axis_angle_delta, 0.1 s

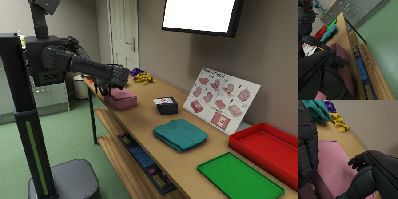R 433 -10 861, 16 7 -98, 91 38 17, 80, tips 14 -6 104, 18 86 105, 3 86 105, -11 87 102, -23 86 87. L 353 81 827, 4 -9 -99, -19 98 -10, 81, tips 13 12 103, 17 -88 105, 3 -91 104, -12 -96 100, -23 -89 85. Base. Camera -45 -1290 1379, 46 79 -40, 86 -51 0

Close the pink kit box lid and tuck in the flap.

right position: 0.0 -0.1 0.4; gripper: 8.1; thumb: -0.2 -0.1 0.0; index: 0.0 0.0 0.0; middle: 0.0 0.0 0.0; ring: 0.0 0.0 0.0; little: 0.0 0.0 0.0
left position: -0.1 0.2 -1.0; rotation: 0.80 0.60 0.03 3.3; gripper: 8.0; thumb: 0.0 0.0 0.0; index: 0.0 -0.2 -0.1; middle: 0.0 0.0 0.0; ring: 0.3 2.5 0.5; little: -0.1 0.0 0.0
base: 0.0 0.0 0.0
